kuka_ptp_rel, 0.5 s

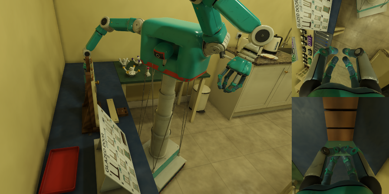R joints 24 87 -80 70 113 -37 53, 242 -689 864, -2 -2 -100, 27 -96 1, 5, tips 0 -10 123, 10 0 123, 0 9 123, -9 0 123. L joints 141 16 117 135 -112 -73 -75, 274 442 1261, 30 -15 -94, -81 -56 -16, 19, tips 0 16 123, 17 0 123, 0 -16 123, -17 0 123. Torso joints 613. Base. Camera 940 606 1585, -63 -55 -55, -69 72 7

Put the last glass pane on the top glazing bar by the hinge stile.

R: PTP_REL {A1 0.83, A2 4.93, A3 0.80, A4 5.13, A5 -0.62, A6 -1.59, A7 1.62}
R: GRIP(0.0)
L: PTP_REL {A1 0.00, A2 -0.08, A3 0.03, A4 0.01, A5 0.02, A6 -0.01, A7 0.07}
L: GRIP(19.3)
